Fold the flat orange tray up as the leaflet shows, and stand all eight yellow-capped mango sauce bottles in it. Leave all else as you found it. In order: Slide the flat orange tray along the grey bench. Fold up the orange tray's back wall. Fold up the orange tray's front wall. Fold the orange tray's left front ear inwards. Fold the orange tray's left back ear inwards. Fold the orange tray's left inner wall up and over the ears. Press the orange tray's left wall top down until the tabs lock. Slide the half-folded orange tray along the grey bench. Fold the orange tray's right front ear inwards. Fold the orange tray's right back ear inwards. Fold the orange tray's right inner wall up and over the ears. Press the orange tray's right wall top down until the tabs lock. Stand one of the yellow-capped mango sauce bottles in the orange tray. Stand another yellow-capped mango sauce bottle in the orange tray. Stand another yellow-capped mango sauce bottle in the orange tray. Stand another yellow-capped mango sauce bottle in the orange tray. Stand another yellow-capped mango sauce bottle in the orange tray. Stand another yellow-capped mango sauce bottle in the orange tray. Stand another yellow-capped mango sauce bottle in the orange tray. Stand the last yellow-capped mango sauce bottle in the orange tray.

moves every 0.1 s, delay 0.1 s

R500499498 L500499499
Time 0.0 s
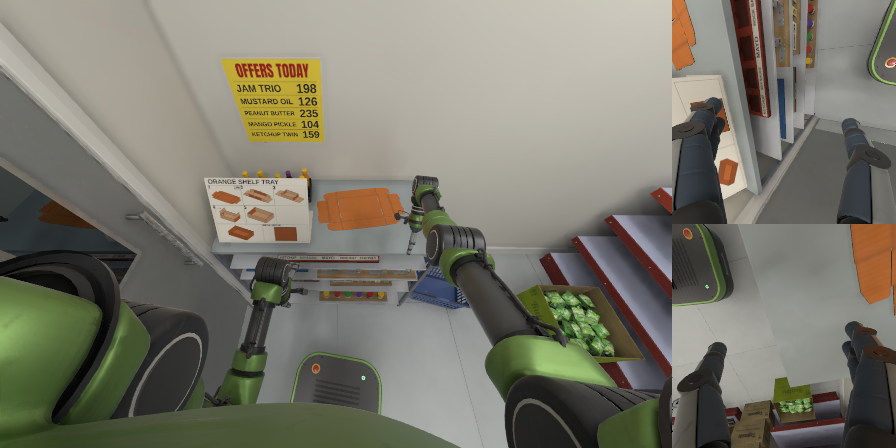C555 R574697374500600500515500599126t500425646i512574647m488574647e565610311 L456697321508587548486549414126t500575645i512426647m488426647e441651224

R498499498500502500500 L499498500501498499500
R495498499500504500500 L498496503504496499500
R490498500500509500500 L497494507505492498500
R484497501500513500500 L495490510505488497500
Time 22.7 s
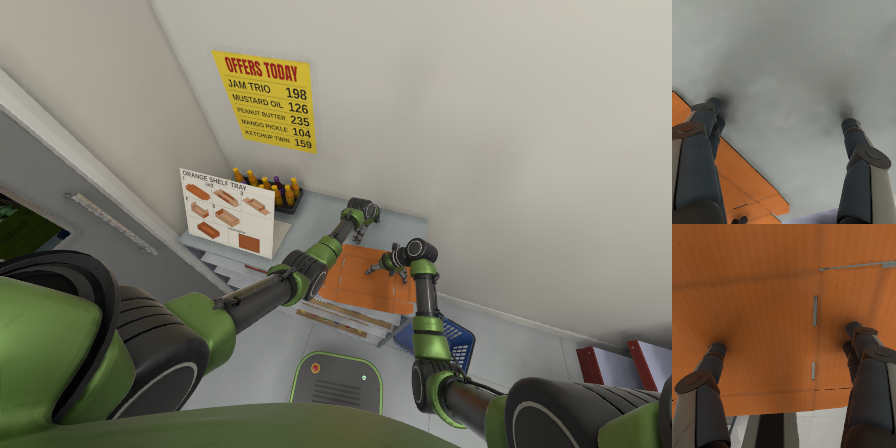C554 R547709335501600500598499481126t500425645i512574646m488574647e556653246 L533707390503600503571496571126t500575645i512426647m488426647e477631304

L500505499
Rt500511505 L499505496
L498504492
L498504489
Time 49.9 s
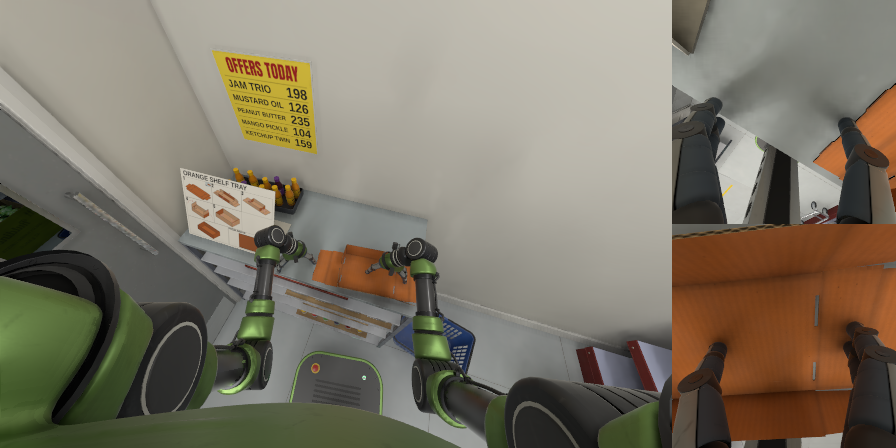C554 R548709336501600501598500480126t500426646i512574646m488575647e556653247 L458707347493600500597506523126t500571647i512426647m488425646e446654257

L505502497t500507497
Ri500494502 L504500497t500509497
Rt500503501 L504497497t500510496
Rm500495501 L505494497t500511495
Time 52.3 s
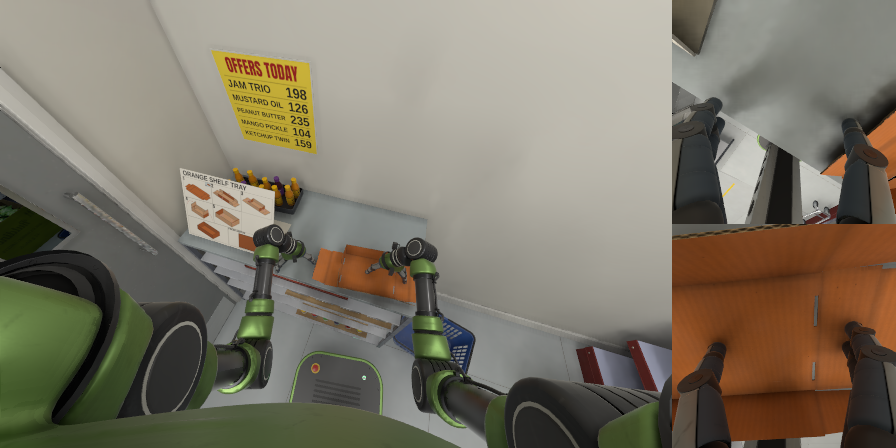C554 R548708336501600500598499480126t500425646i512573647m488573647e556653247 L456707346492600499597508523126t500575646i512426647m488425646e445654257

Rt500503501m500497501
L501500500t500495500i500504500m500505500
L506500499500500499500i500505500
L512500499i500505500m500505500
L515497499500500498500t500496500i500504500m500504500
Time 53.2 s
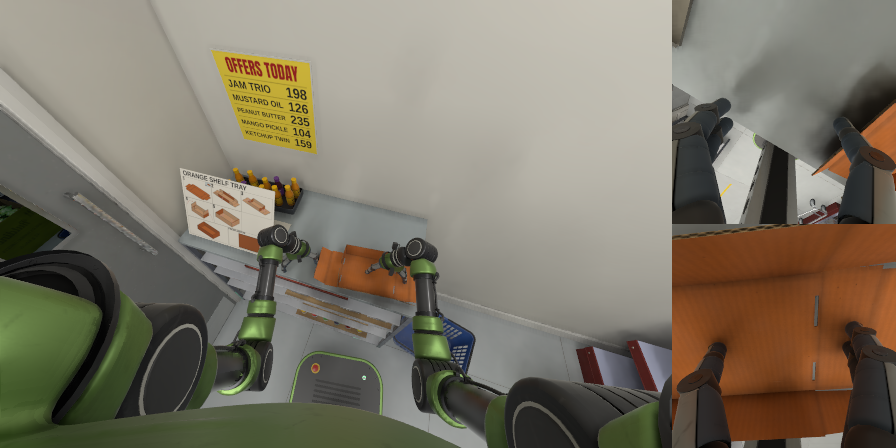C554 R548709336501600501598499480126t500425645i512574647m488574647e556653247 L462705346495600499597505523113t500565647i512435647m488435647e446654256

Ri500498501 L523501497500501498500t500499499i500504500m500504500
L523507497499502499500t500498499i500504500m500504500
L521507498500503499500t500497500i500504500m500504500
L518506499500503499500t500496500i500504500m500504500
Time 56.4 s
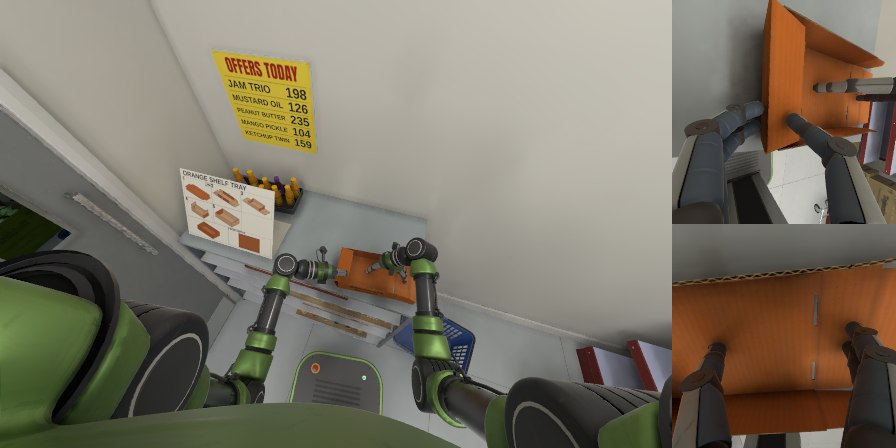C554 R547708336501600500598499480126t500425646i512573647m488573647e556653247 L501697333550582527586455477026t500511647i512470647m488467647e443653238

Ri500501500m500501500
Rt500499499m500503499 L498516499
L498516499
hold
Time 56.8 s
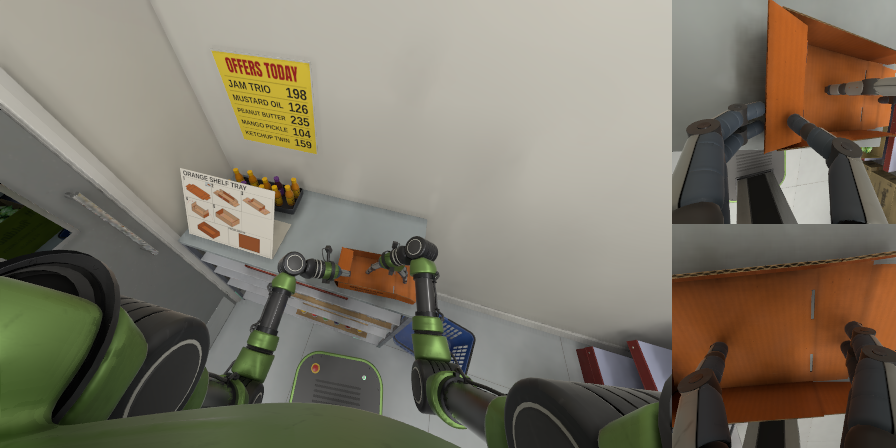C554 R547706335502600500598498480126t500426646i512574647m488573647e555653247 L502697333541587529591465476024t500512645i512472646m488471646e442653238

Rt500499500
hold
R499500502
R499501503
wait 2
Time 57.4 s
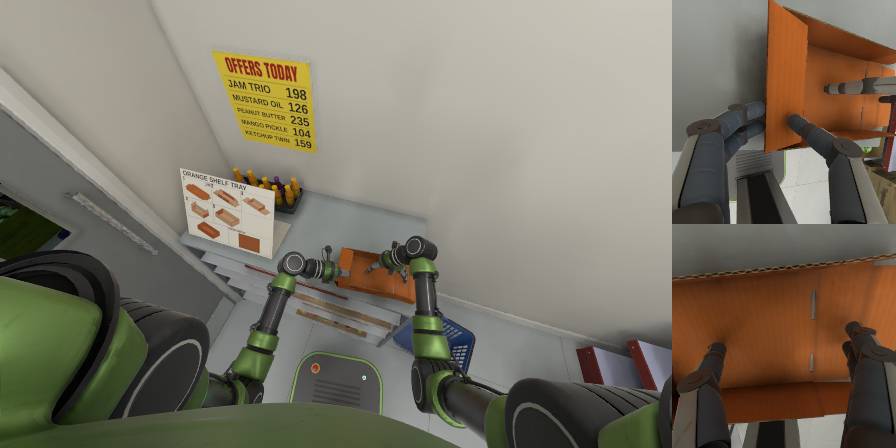C554 R547706336502600499598497480126t500425645i512574647m488574647e555653247 L502697333541587528591465476024t500512645i512472646m488471646e442653238

hold
R500505501
R500510501
R500514501
R500513501
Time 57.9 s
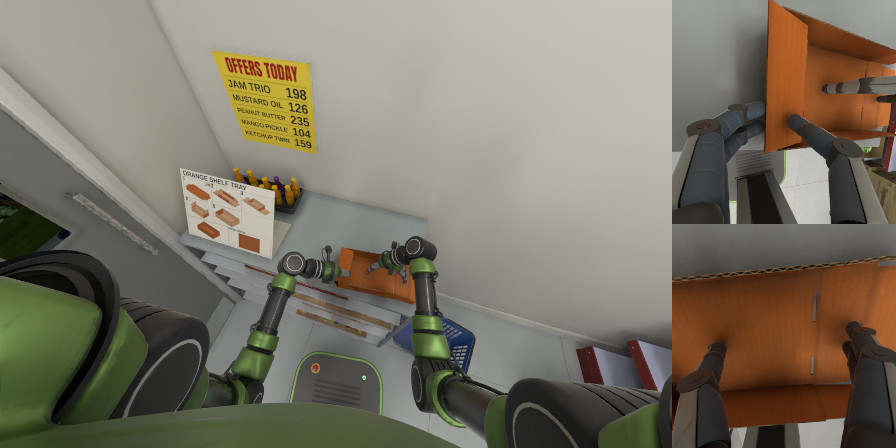C554 R547707336502600499598497480126t500425645i512574647m488574647e556653247 L502697333541587528591465476024t500512645i512472646m488471646e442653238

R500511500
hold
hold
Ri500499500
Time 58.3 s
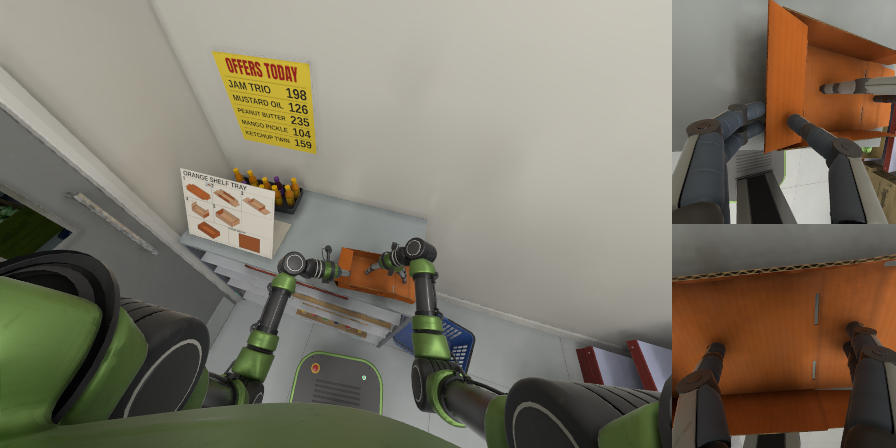C554 R547709337501600500598499480126t500424645i512575647m488574647e556653248 L502697334541587529591465476024t500513645i512472646m488471646e442653239

Rt500502501
Rm500499500 L498515499t500493499
Ri500499500 L497509499t500504502i500497501m500495501
L496501500t500524503i500485501m500485501
L495491500t500532502i500478501m500479501
L495480502t500536499i500480500m500482500
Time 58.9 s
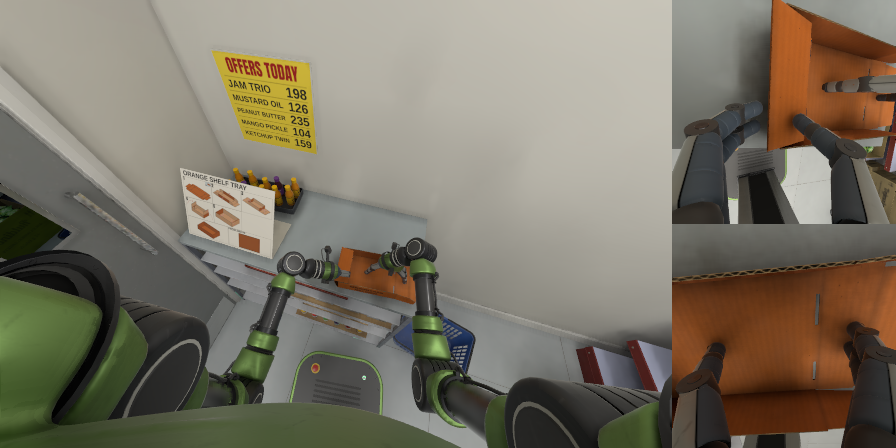C554 R547709336501600500598499481126t500424645i512575646m488575646e556653247 L501697333539588528591466477044t500525647i512465647m488463647e442653238

R500509500t500502501i500498501m500498501 L493472503t500529496i500488499
L491471503t500514497
L489476504498499501500t500503499
Rt500503501 L488484506496497501500t500497501
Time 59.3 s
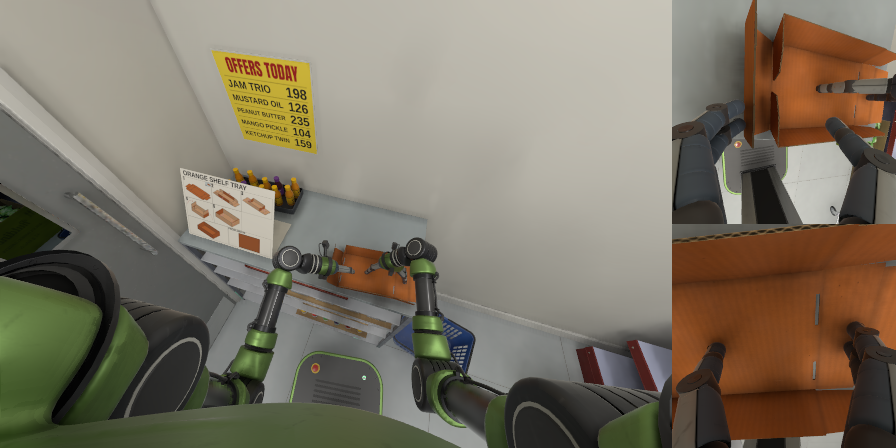C554 R547709336501600500598499480126t500424645i512575646m488575646e556653247 L498688333538588528592467477090t500556645i512449647m488449647e443653238

Ri500498501m500498501 L484490510493494502500
Ri500497501 L480493513491492502500
Rt500503502 L475494516488490502500t500499500
Ri500497502m500497502 L472494518486489502500
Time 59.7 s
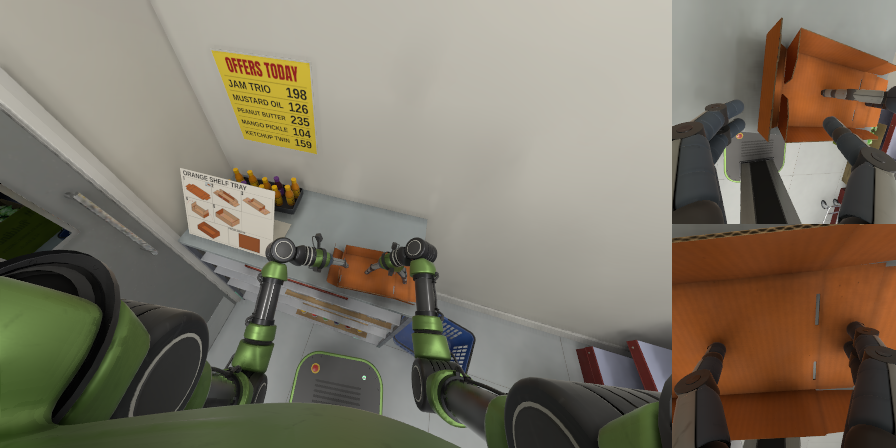C554 R547709336501600500598499480126t500424645i512575646m488575646e556653247 L492684336535591523594468486087t500553646i512449647m488449647e444654242

L471494518486489502500
Ri500497502 L472494517487490502500
Rm500497501 L474495515489491501500
L476497513491493501500
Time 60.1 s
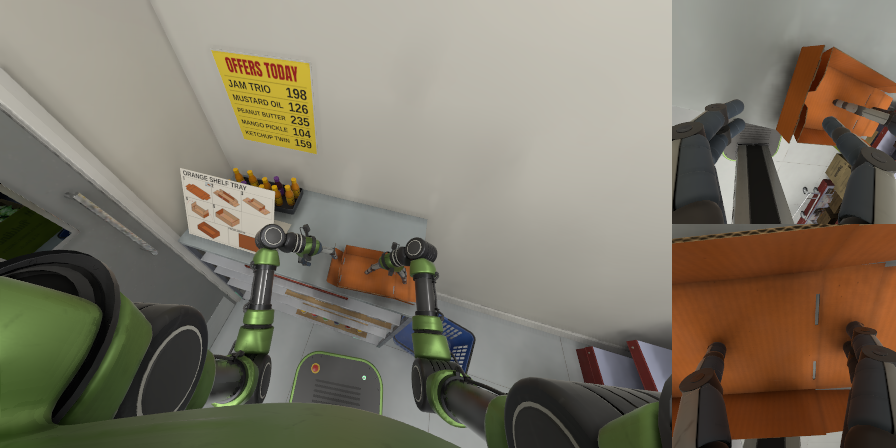C554 R547709336501600500598499481126t500425646i512575647m488575647e556653247 L482682342531594512595468503087t500552646i512449647m488449647e445654250

L473501511494495500500
Ri500496501m500497501 L470505510
Rt500504501 L474513507
L482520505
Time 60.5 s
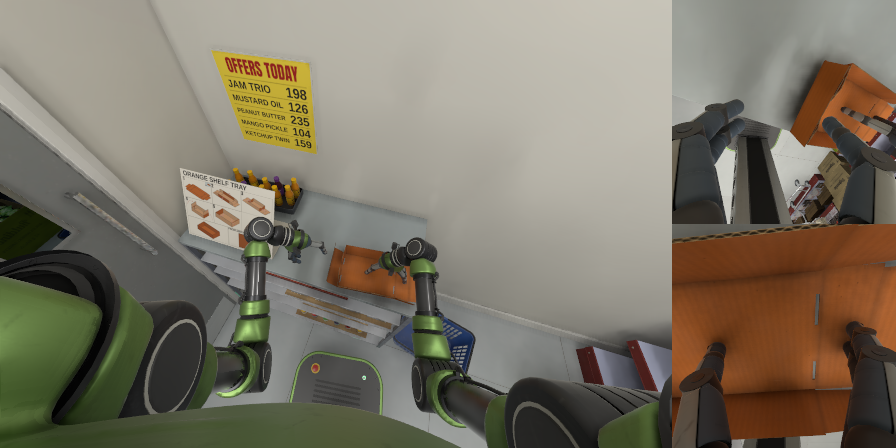C554 R547709336501600500598499481126t500424646i512574647m488574647e556653247 L473683345531595507594468511087t500552646i512449647m488449647e445654256

L492529503
Rm500496501 L499535501
L503538500
L505536499
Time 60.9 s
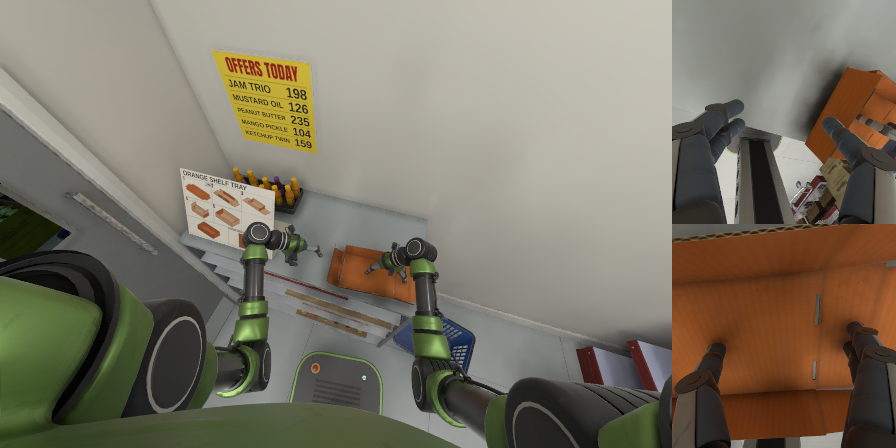C554 R547709336501600500598499481126t500425645i512575646m488574646e556653247 L470692346531595507594468511087t500552646i512449647m488449647e445654256

Rt500504502 L506529499
L509520498
L512511498
Rm500496502 L514506497
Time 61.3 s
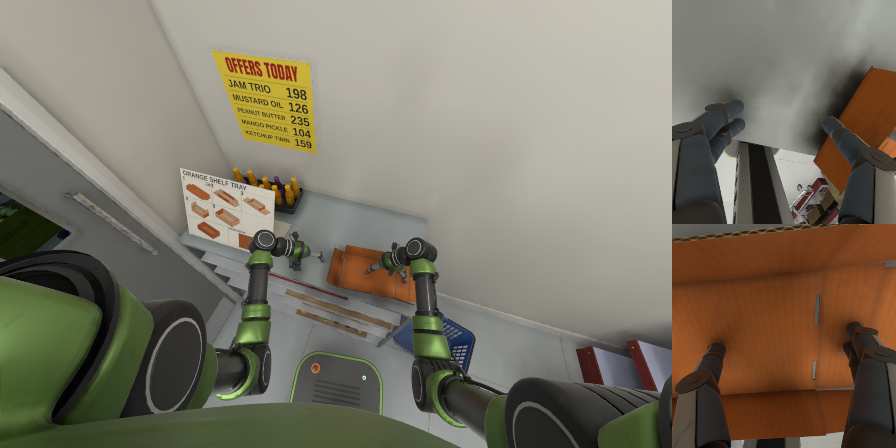C554 R547709336501600500598499481126t500424645i512574646m488574646e556653247 L472702346531595507594469511087t500552646i512449647m488449647e445654254

Rt500505502 L511503498
Ri500495502 L506501499
hold
hold
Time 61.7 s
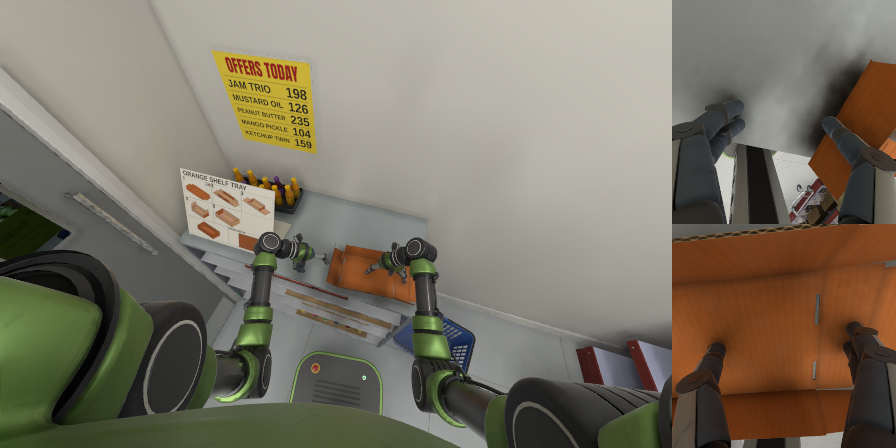C554 R547709336501600500598499481126t500425645i512574646m488574646e556653247 L475703345531595507594469511087t500552646i512449647m488449647e445654253

hold
Rm500495502
hold
Rt500505503 L501501501
hold
hold
Ri500495502 L500500501
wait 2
Rt500506502 L509501500t500495500i500505500m500504500
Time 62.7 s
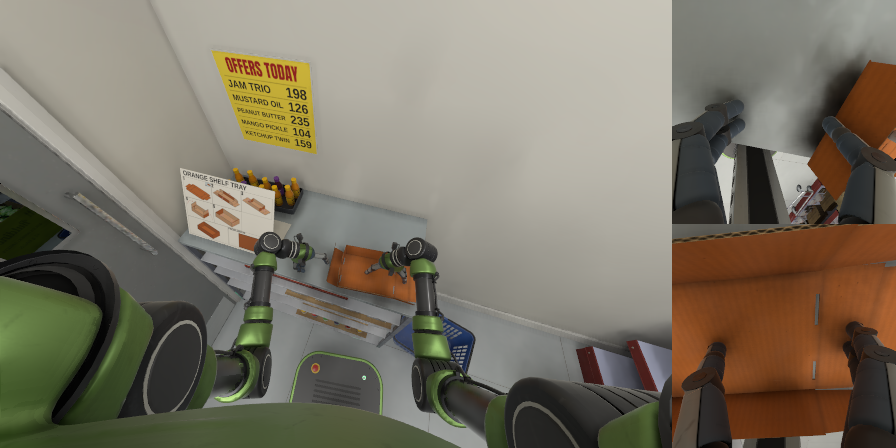C554 R547709336500600500598500481126t500424646i512574647m488574647e556653247 L475703345531595507594469511087t500552646i512449647m488449647e445654253

L517501499500500499500
Rt500506501 L521500497502501494500t500495500i500505500m500505500
Rm500495502 L519498495504502487500t500495500i500505500m500505500
L516498493506503482500t500495500i500505500m500505500
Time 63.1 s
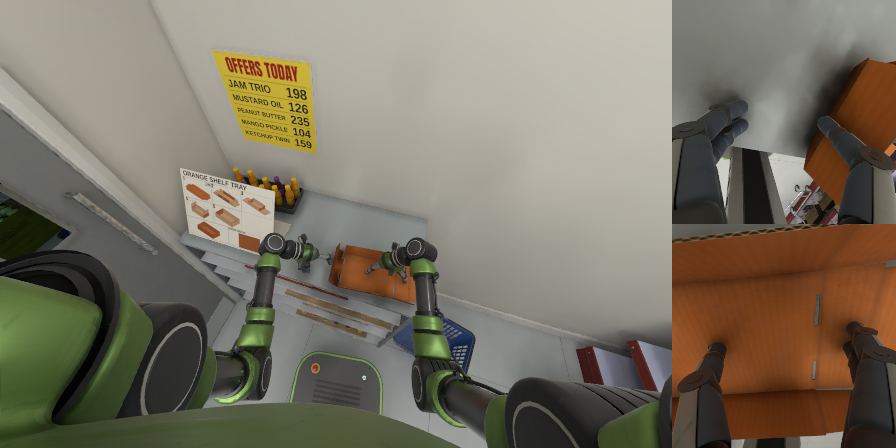C554 R547709336501600500598499481126t500425645i512574646m488574646e556653247 L481703344534594508593465510077t500547645i512453647m488453647e445654253

Ri500494502 L514498493508503480500t500495500i500505500m500505500
L513498493509504481500t500495500i500505500m500505500
L512498493509504481500t500495500i500505500m500505500
Rt500506503m500494502 L511497491510504482500t500495500i500505500m500505500
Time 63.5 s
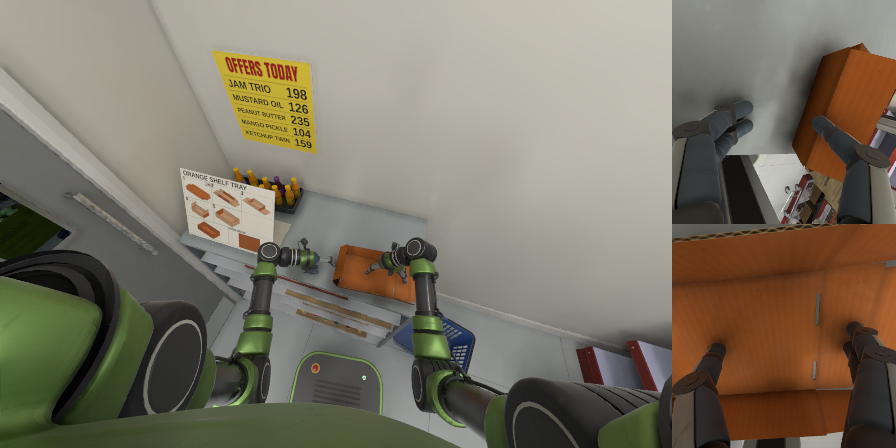C554 R547709336501600500598499481126t500425645i512574646m488575646e556653247 L486702342555582515583444502064t500540645i512459647m488458647e446654249

L510495491510504483500t500495500i500505500m500505500
L511491490511505486500t500495500i500505500m500505500
Rt500506503 L511489490510505488500t500495500i500505500m500505500
L513487490510505491500t500495500i500505500m500505500
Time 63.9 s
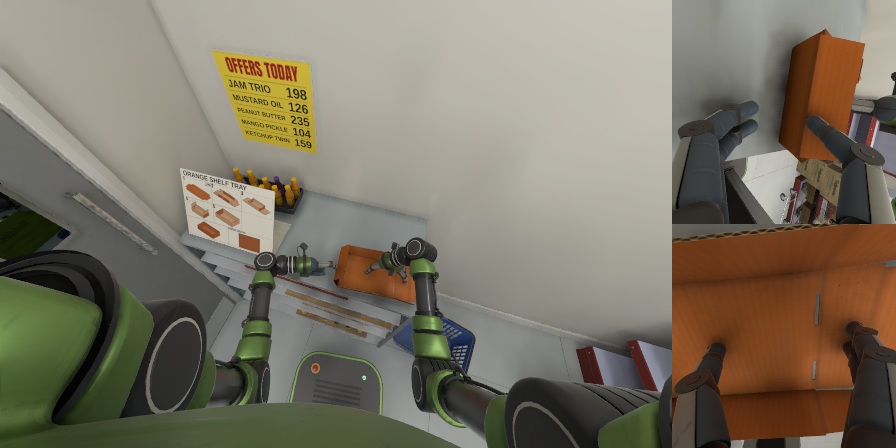C554 R547709336501600500598499481126t500425645i512574646m488574646e556653247 L490699339571568521570430489052t500533645i512465647m488464647e446654246

L515487490509505496500t500495500i500505500m500505500
L518491490507504503500t500495500i500505500m500505500
L521496490505502510500t500495500i500505500m500505500
Ri500494503 L521502492503500516500t500495500i500505500m500505500
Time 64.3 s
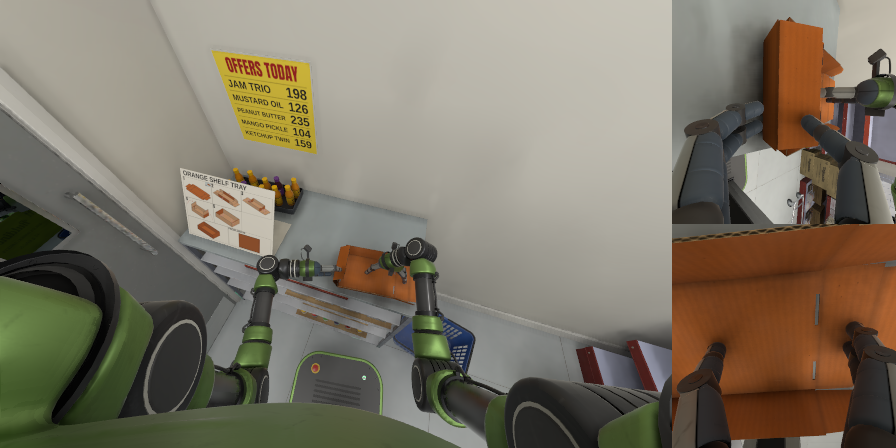C554 R547709336501600500598499481126t500424645i512574646m488574646e556653247 L496695335574564524568430478040t500527645i512470647m488469647e446654242

L519506494502499519500t500495500i500505500m500506500
L514510497501499521500t500495500i500505500m500506500
R500508500 L510512498501499521500t500495500i500505500m500500499
R500500500t500507503i500494502 L506514500502500522500t500494500i500505500m500498500
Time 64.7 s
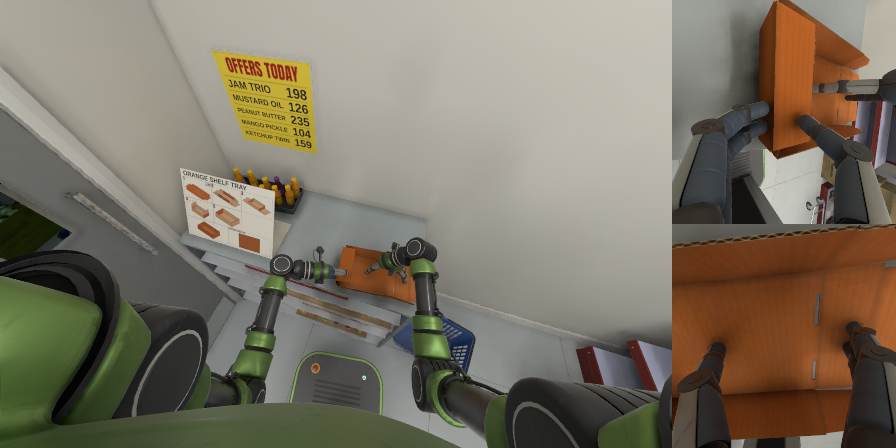C554 R547709336501600500598499481126t500425645i512574647m488574646e556653248 L501697333557578526582447478031t500524646i512476647m488475647e444653238

R500492500 L504514500502500520500t500500499i500505500
R500491500 L502509501502500514500i500505500
Rt500504502i500500499m500501500 L500504500501500507500t500496499i500502499m500503499
Rt500498499i500504498m500504499 Lt500493499i500502499m500505499
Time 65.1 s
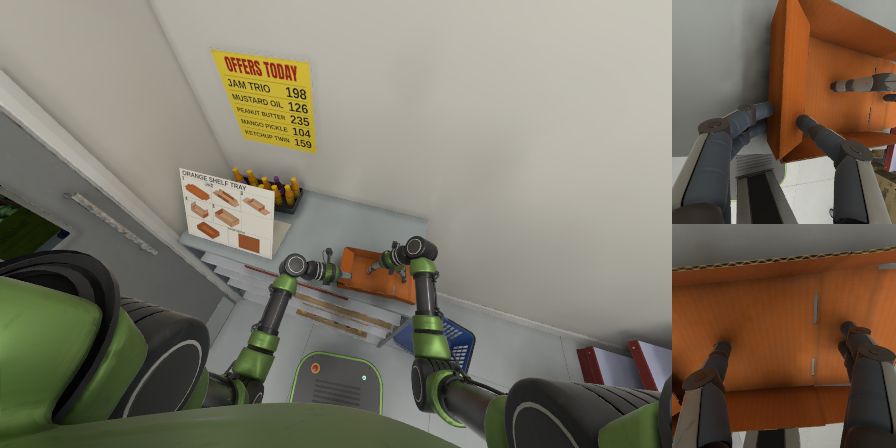C555 R547706335502600499598498480122t500430648i512569649m488569648e556653246 L502701332539588527591466477029t500523645i512481647m488473647e442653237

R499498498t500495498i500505498
Rt500495498m500503499 Li500503499
Rt500496498 Lt500496499i500505499m500503500
Rt500498499
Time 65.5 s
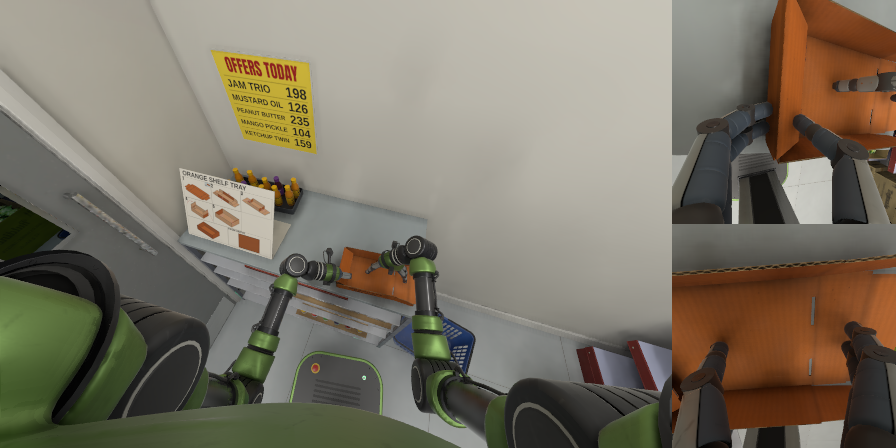C554 R547706336502600499598497480126t500426646i512573647m488573647e556653246 L502701332538588528592467477023t500518645i512480646m488477646e442653238

R500500499 L500500499t500495498i500507498m500503499
R500499498 L500500498t500494498m500503499
hold
Lt500495499
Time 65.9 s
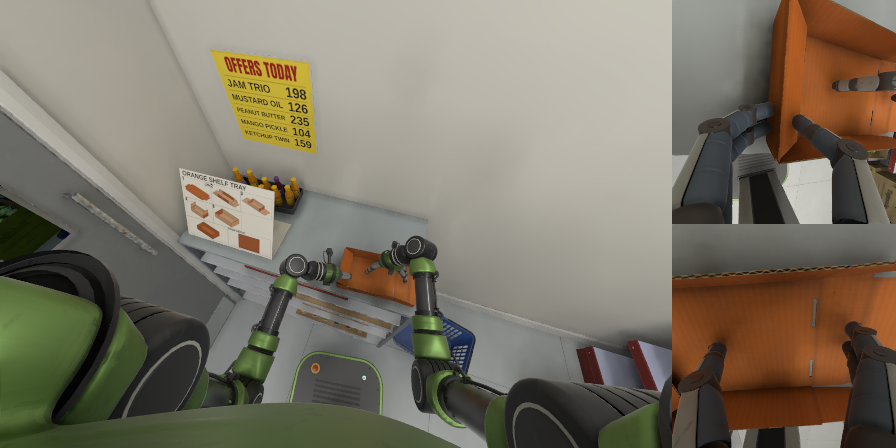C555 R547706335502600499598497480126t500425646i512573647m488574647e556653246 L502701332538588527592467477020t500517644i512482646m488479646e442653237

Lm500503500
R500500499
Lt500496499i500506499
Lm500503499
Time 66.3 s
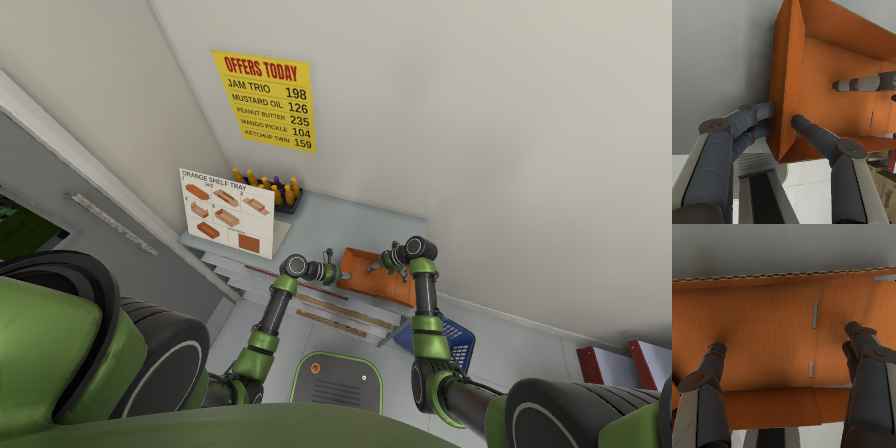C554 R547706335502600499598497480126t500425646i512573647m488574647e556653246 L502701332538588527592467477018t500516645i512482646m488480646e442653237

R500500499 Lt500495499
Lm500503499
hold
Lt500495499i500505499
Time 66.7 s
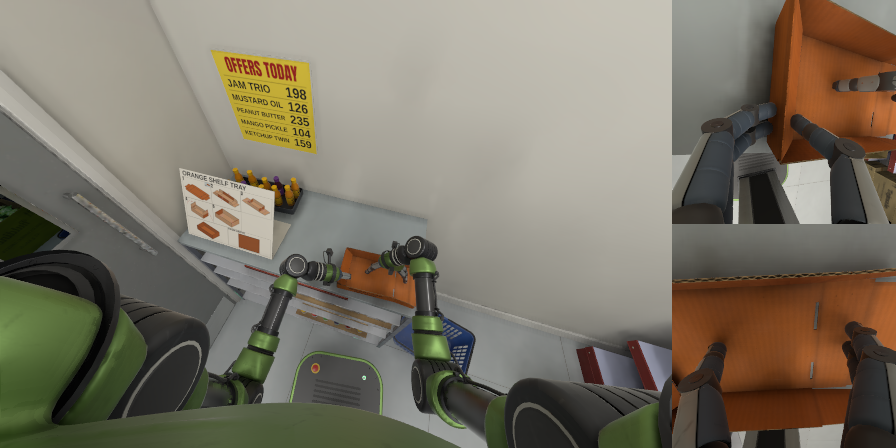C554 R547706335502600499598497480126t500425646i512573647m488574647e555653246 L502701332538588528592467477015t500515645i512484646m488481645e442653237

Lm500503500
Lt500495498
Lt500495498i500506498m500503499
Lm500503499
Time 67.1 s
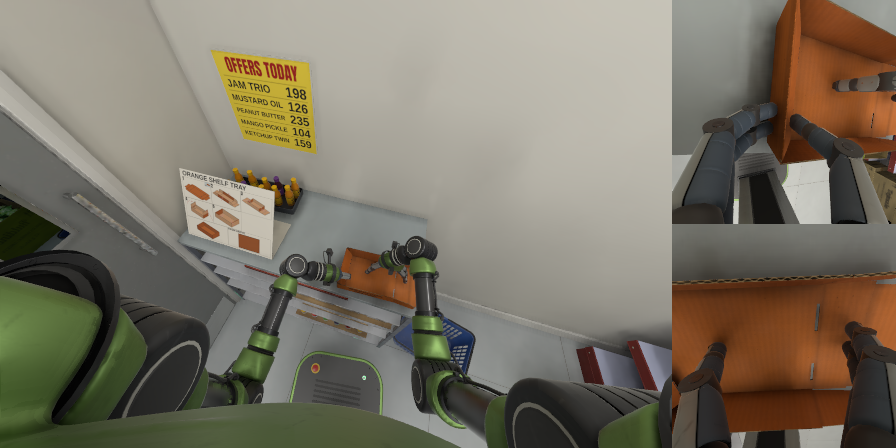C554 R547706335502600499598497480126t500425646i512573647m488574647e555653246 L502701332538588528592467477014t500514645i512485646m488482646e442653237

hold
R500496500501500501500t500505500i500495500m500495500 L499501499501500504500
R501491501501500502500 L497504500502500511500
R501485502501500504500 L496506500503499517500
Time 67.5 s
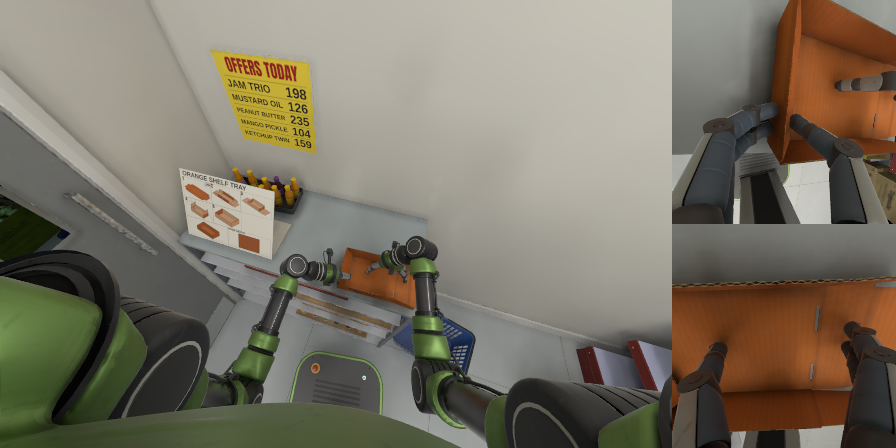C555 R547705335502600500598498480126t500428646i512571647m488571647e556653246 L502702332536589528592470477013t500514645i512486646m488482645e442653237

R501482503501500505500t500504499i500496499m500497499 L496508500503498521500
R501481504501500506500t500504500i500496500m500497500 L497510499504497522500t500494498m500502500
R501481504501500506500t500505500i500496500m500496500 L499513500504495522500t500494498
R500481505501500506500t500505500i500495500m500496500 L500512500504495518500t500493498i500504499m500503499
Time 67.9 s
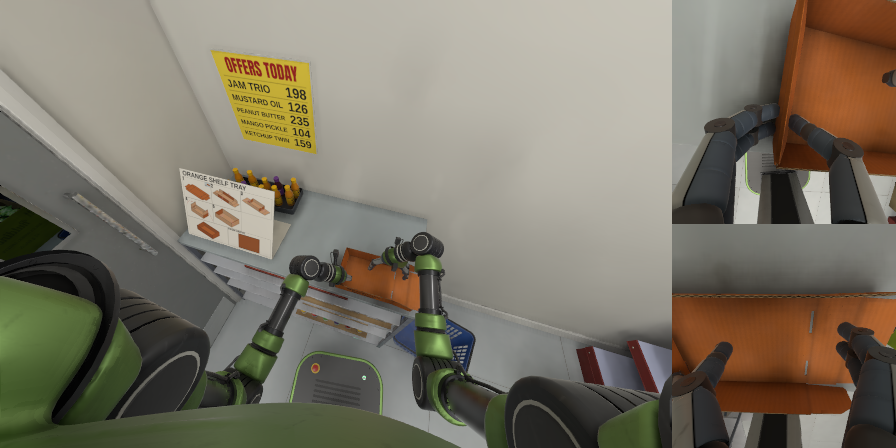C554 R547700337496600501598504480116t500433646i512565647m488566647e556653247 L500704332513594532597494478009t500512644i512488645m488484645e441653239

R497481505501500506500t500505500m500496500 L500509500t500495498
R495482506502500507500t500504500i500495500m500496500 L499506499t500496499i500505499m500503499
R491484506502501507500t500505500i500495500m500496500
R488487506502500507500t500505500i500495500m500496500 Li500505499m500503500
